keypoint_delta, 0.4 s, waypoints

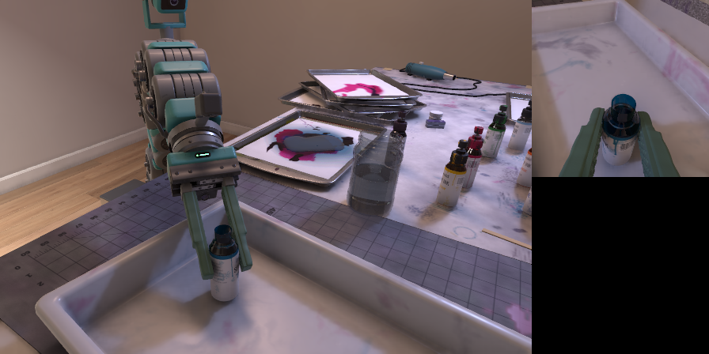R -37 265 309, 29 53 -80, -94 0 -34, 30. Camera 1178, 1 46 89, 100 -2 0

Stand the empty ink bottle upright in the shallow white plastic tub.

R500499500541503516459501485
